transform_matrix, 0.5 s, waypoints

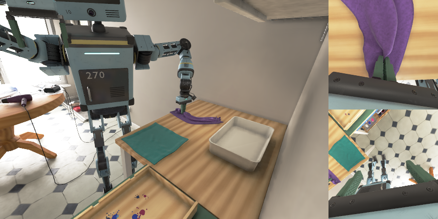R 391 -183 493, 0 0 -100, 0 -100 0, 110. L 159 505 35, 0 1 -100, 14 -99 -1, 4. Base. Camera 1036 -36 510, -83 37 -41, 39 92 2
right matrix: 1.000 0.001 0.003 0.391 0.001 -1.000 0.002 -0.183 0.003 -0.002 -1.000 0.493; gripper: 0.110
left matrix: 0.990 0.138 -0.001 0.159 0.138 -0.990 0.007 0.505 0.000 -0.007 -1.000 0.035; gripper: 0.004
base: 0.000 0.000 0.000

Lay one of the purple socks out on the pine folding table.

right matrix: 1.000 0.001 0.002 0.391 0.001 -1.000 0.002 -0.183 0.002 -0.002 -1.000 0.492
left matrix: 1.000 0.027 0.000 0.189 0.027 -1.000 0.007 0.474 0.001 -0.007 -1.000 0.024; gripper: 0.000
